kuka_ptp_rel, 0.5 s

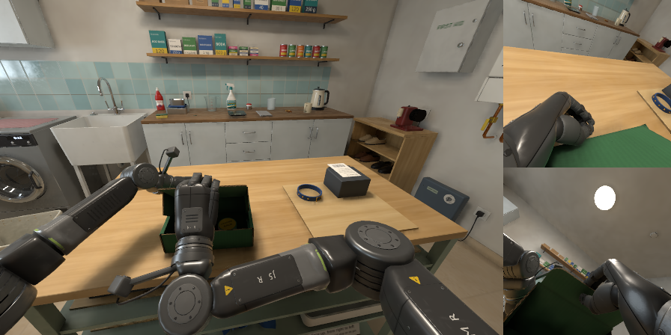R joints 94 5 -94 108 -32 -100 87, 555 93 192, 97 4 -23, 23 2 97, 0, tips 15 38 124, 21 53 125, 4 53 125, -14 53 123, -28 59 109. L joints 89 29 -66 58 94 -53 45, 720 98 48, -9 -77 -63, -98 -5 21, 0, tips 14 -42 123, 21 -52 126, 4 -50 125, -13 -51 122, -28 -53 109. Torso joints 169. Base. Head -4 16. Camera 185 -5 429, 89 -7 -45, -7 -100 1

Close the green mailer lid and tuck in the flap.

R: PTP_REL {A1 -6.56, A2 -0.06, A3 -3.30, A4 -5.59, A5 -14.57, A6 2.04, A7 3.74}
R: SET_thumb({thumb_x 1.3, thumb_y 11.6, thumb_z -7.1})
R: SET_index({index_x -0.3, index_y -6.8, index_z -3.1})
R: SET_middle({middle_x 0.0, middle_y -3.4, middle_z -1.7})
R: SET_ring({ring_x 1.4, ring_y -3.7, ring_z -2.0})
R: SET_little({little_x -0.4, little_y -2.1, little_z -0.7})
L: PTP_REL {A1 -0.15, A2 -0.34, A3 0.04, A4 -0.74, A5 0.19, A6 0.01, A7 -0.53}
SET_torso({t1 0.8})
